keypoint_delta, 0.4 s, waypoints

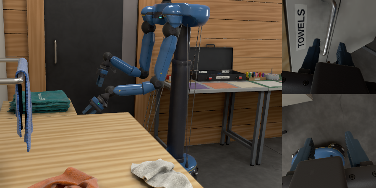R -306 522 2462, -28 96 -9, -32 0 95, 60. L -339 647 2068, -69 68 -24, 64 73 22, 34. Base. Camera 1384, 1 23 97, 100 -4 0

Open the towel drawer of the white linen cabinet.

R500500500 L451546483 B500500500
